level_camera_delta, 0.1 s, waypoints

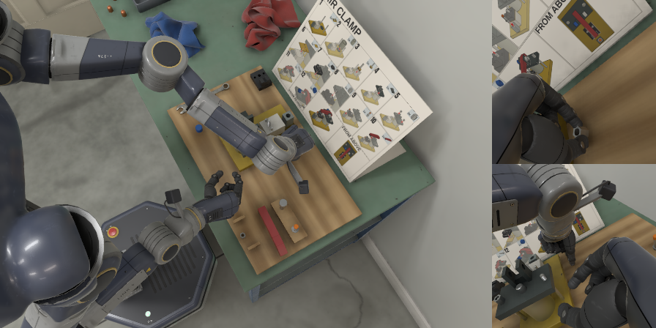R -62 910 333, 9 47 88, 100 0 -10, 10, tips 15 29 124, 15 64 125, 6 43 74, -10 40 66, -21 39 59. L 112 1020 436, -13 98 17, -80 0 -60, 1, tips 15 -34 124, 16 -57 125, 6 -44 67, -10 -41 59, -21 -40 53. Base. Camera 1049, -2 93 37, 100 2 0

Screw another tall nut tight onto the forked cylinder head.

R501499500500500500501t500501500i501500500m500501500r500500499l500500500 L495462499500500500499t502485494i502515494m500499497r500500499l500500500 B500500500
